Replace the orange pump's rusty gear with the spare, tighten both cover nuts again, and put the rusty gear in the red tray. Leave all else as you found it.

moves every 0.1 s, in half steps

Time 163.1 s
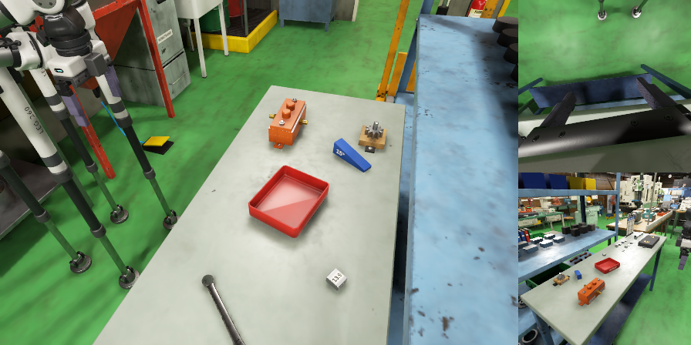C543 R414592405501600500527500596110e327560399

hold
B505500500
B517500500
B532500500
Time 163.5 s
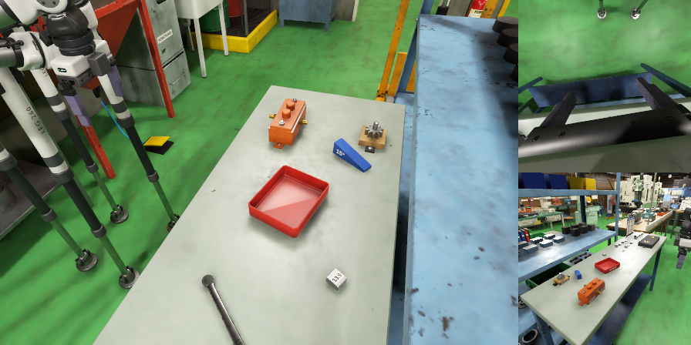C543 R418592404501600500527500596110e330560398

B546500500
B554500499
B555500499
B550500499
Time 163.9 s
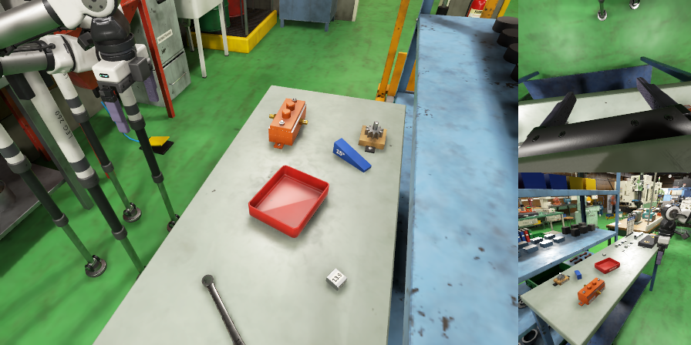C543 R440592398501600500527500596110e350560392

B539500500
B524500500
hold
hold
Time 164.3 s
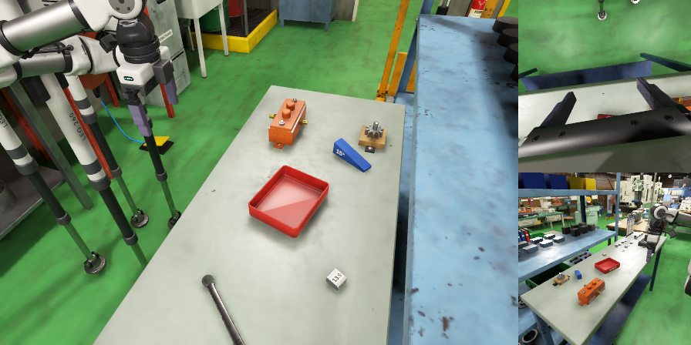C543 R449592395501600500527500596110e362560389

hold
hold
hold
hold
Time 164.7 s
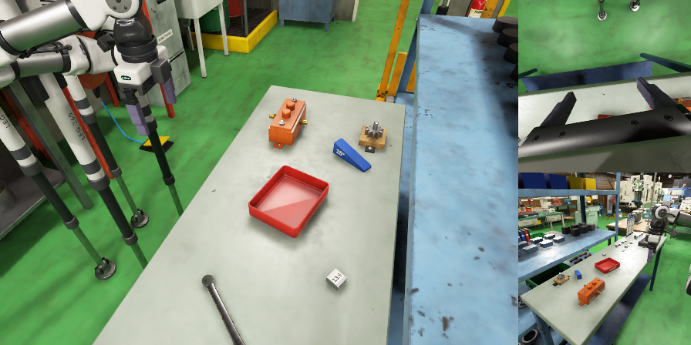C543 R448592395501600500527500596110e361560389

R512500505500518500460
R526502514500538502460
R544504522499562502460
R558506529498584500500e546424503
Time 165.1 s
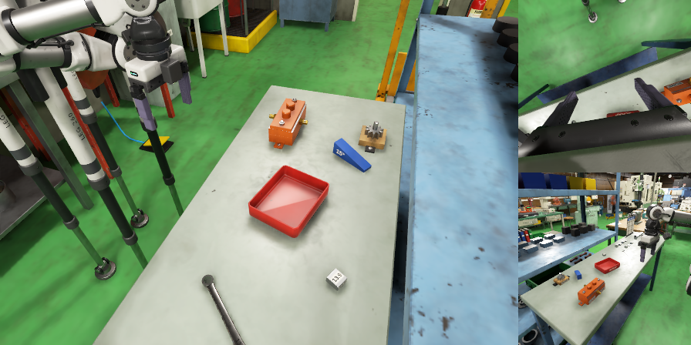C543 R455593399499600500558501581096e366553389

R568506533500596498460e559446490
R570506535500600498460e574480472
R571506532500600498460e580496467
R570506535500600498460e585500470
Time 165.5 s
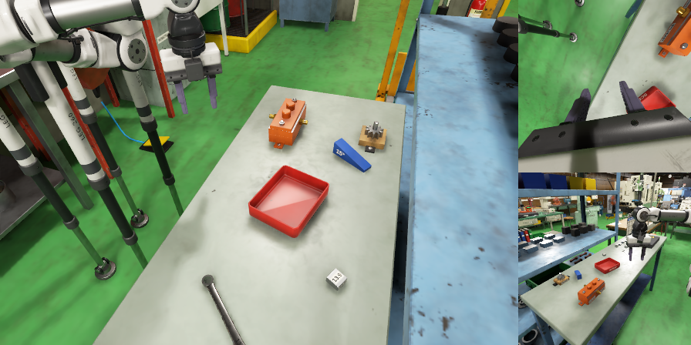C543 R470594406500600500598500521046e381546384

R570506535500602498473e588508471
R570506535500602500500e587504477
R570506535498602499500e587498486
R570506535498602499500e588502489
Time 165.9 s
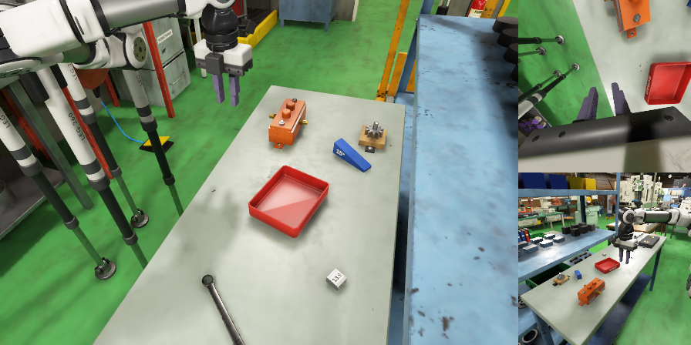C543 R485595414500600499586500449026e400546380

R570506535500602498500e586508492
R570508535500602498500e585508496
R570506535500602498500e585504503
R570508535500600498500e584506507
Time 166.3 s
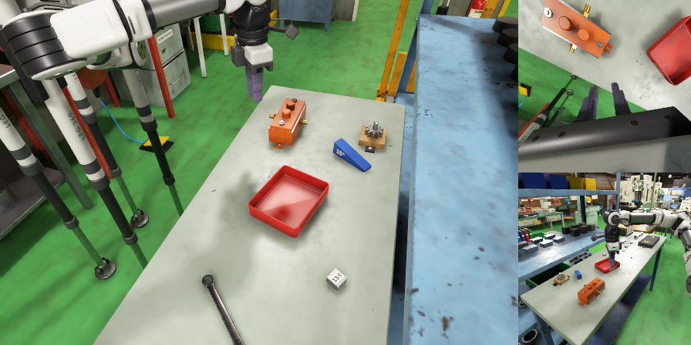C543 R500597422500600500528500404026e419547379

R568514533498600499500e577504511
R560524529498600499500e572518508
R546540522500594498500e552522504
R530556515500584498500
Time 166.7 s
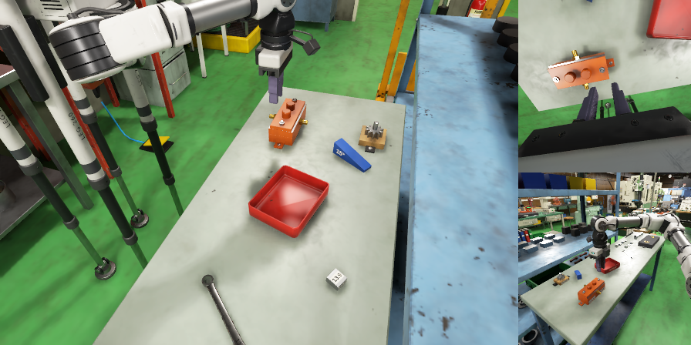C543 R512604427500600500459500409026e434550381

R516552508500560500500
R505536505500536500500
R500518502500516498500
R500506500
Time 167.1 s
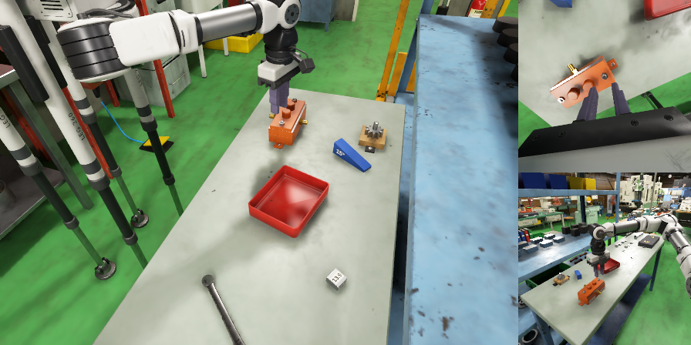C543 R513610428500600500438500421026e436550381

hold
hold
R501504498500528500500e503514495
R505508495500558500500e504524493
R506512492500578500500e501508498
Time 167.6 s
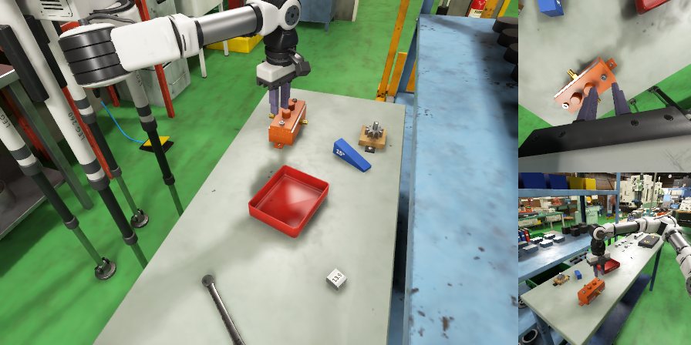C543 R514611428500600500424500435026e437553380

R506516492500584500500e499488504
R504520493500574500500e501490504
R505528495500554500500e502498501
R503528497500528500500
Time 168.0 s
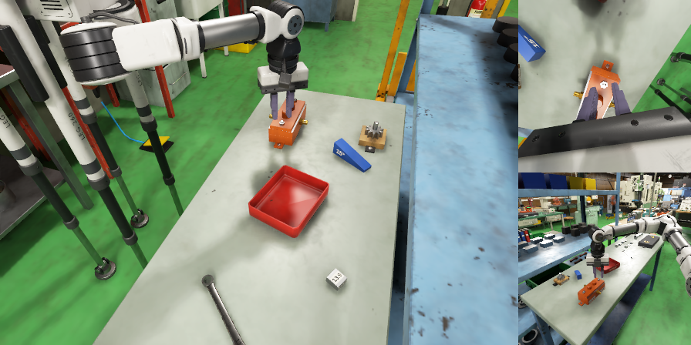C543 R515616426500600500402500483026e437552381

R500524500
hold
R500504500500500500500
hold
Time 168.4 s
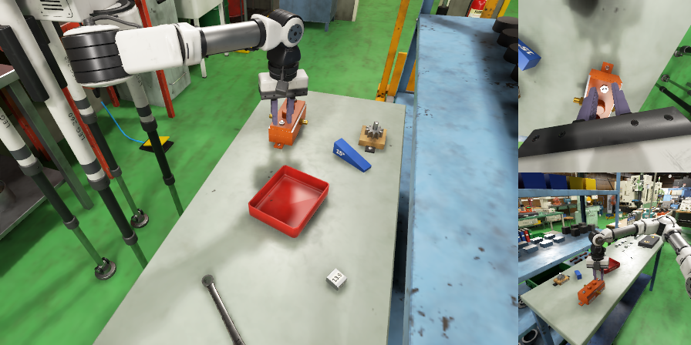C543 R515619426500600500401500487026e437553381

hold
R500500500
R500504500
R500506500
R500508500
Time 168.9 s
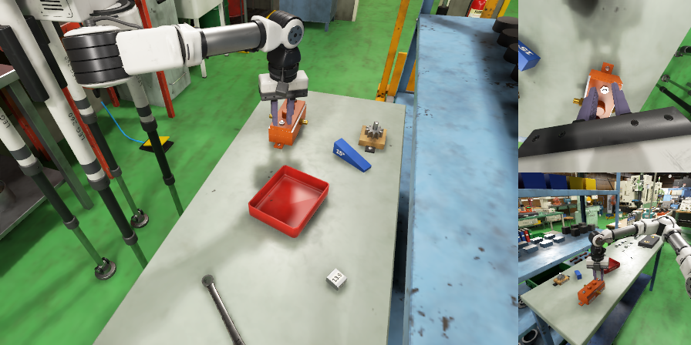C543 R515620426500600500401500487026e437553381

R500508500
R500508500
R500500500
hold
hold
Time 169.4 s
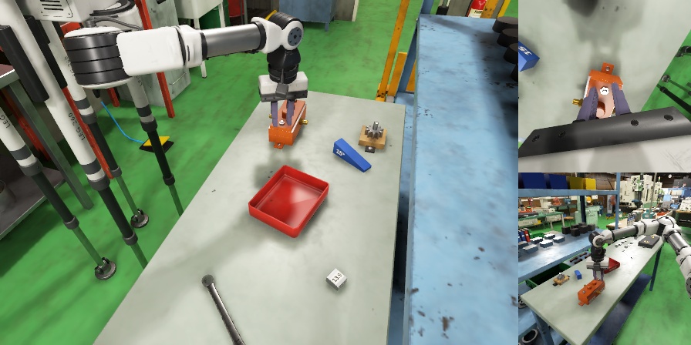C543 R515621426500600500401500486026e437553381

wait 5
R500498500500500500483
hold
hold
hold
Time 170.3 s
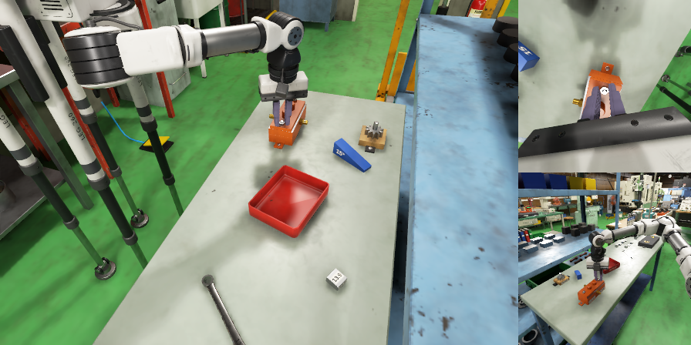C543 R515620426500600500401500486013e437553381

hold
hold
R500500500500496500500
R500500500500476500495
R500500500500452500504
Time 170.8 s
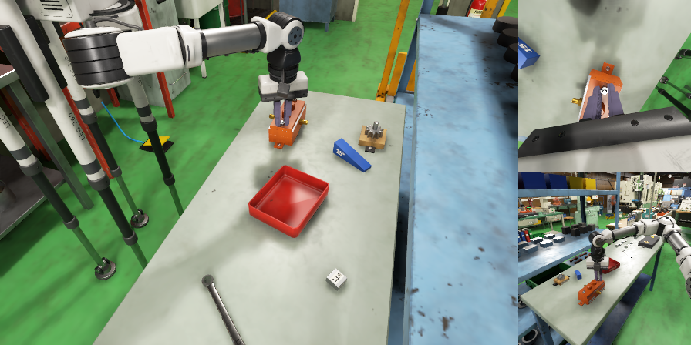C543 R515620426500600500402500479012e437553381

R500500500500422500500
R500500500500400500500
R500500500500390500500
R500500500502390500500
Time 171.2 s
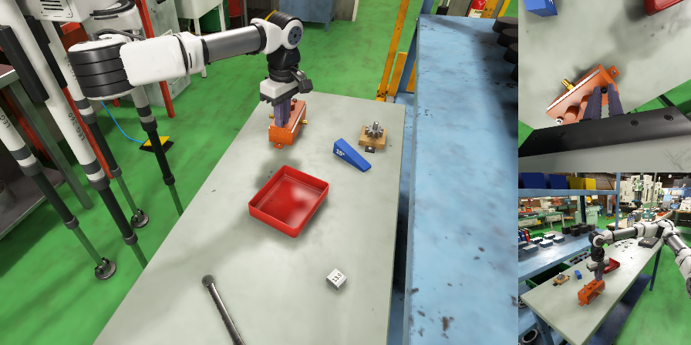C543 R515620426500600500437500423012e438558379

R500500500502390500500
R500500500500388500500
R500500500500388500500
R500500502500388502500e505530495
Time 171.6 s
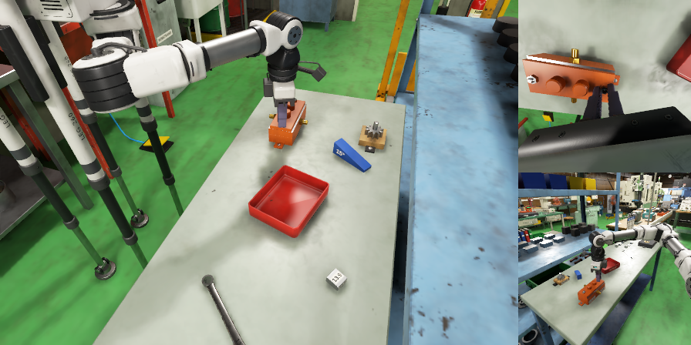C543 R515620426500600500514499401012e438563378

R500500502502388501500
R500500502502390501500
R500500502502390500500
R500500502502388500500
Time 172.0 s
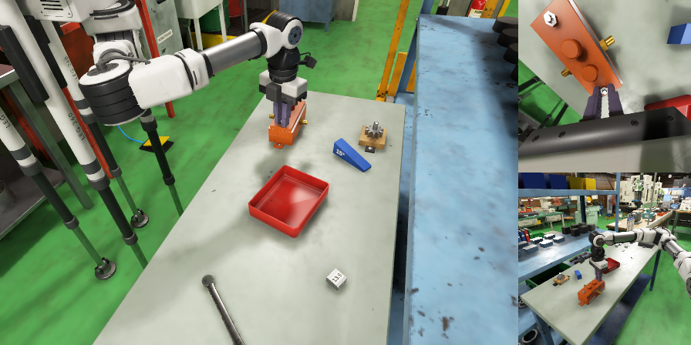C543 R515620426500600500582500442012e439568377

R500500502500388502500
R500500502500388502500
R500500502502388501500
R500500502502388501500
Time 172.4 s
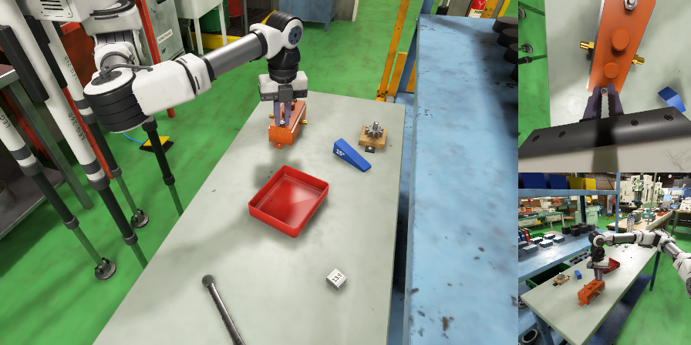C543 R515620426500600500598500521012e439572377

R500500502502388501500
R500500502500390500500
R499500502500390500500
R499500502502388501500e498490500
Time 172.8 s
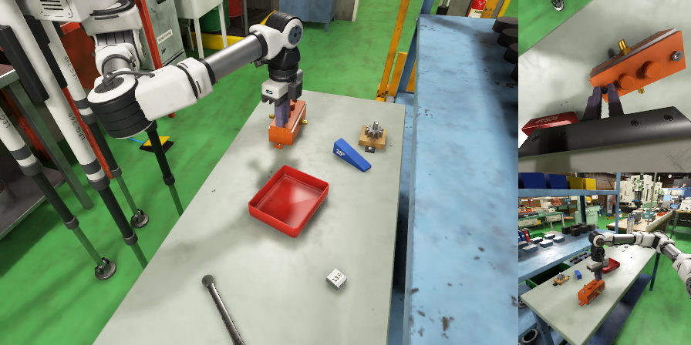C543 R515620426501600499551500586012e440575377

R499500502502388501500
R499500502500392502500
R498500500500410502500
R498500500500434502510
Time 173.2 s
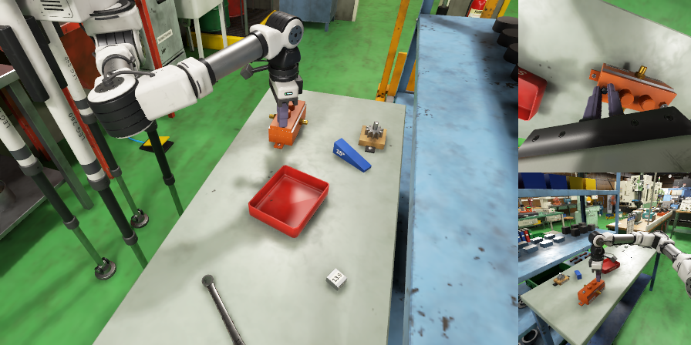C543 R515620426500600500478500597012e440574377

R498500500500464500500
hold
R500500500500498500500
R500500500
